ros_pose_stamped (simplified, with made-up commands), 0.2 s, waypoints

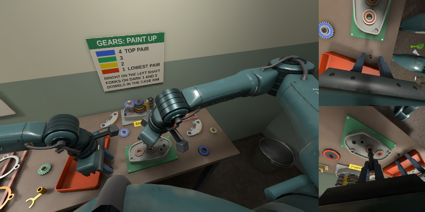R 362 -56 101, 27 24 -93, -67 74 0, 14. L 337 88 46, -2 -24 -97, -100 5 0, 38. Base. Camera 109 -22 497, 70 -20 -69, -27 -96 0
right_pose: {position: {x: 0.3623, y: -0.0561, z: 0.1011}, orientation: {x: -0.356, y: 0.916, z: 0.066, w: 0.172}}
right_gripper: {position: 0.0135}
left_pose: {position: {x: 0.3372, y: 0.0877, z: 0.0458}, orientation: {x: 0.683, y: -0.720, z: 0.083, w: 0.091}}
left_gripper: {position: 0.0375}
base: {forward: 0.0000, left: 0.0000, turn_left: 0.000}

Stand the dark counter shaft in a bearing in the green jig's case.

right_pose: {position: {x: 0.3626, y: -0.0574, z: 0.0961}, orientation: {x: -0.355, y: 0.917, z: 0.066, w: 0.172}}
right_gripper: {position: 0.0004}
